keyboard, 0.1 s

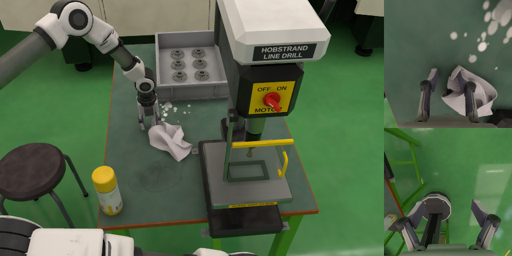R 71 732 187, 0 100 0, 9 0 -100, 96. L -159 974 947, 1 100 1, 98 -1 19, 45. Camera 1732, 0 72 69, 100 0 0

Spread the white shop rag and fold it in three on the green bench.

L> a1 x40
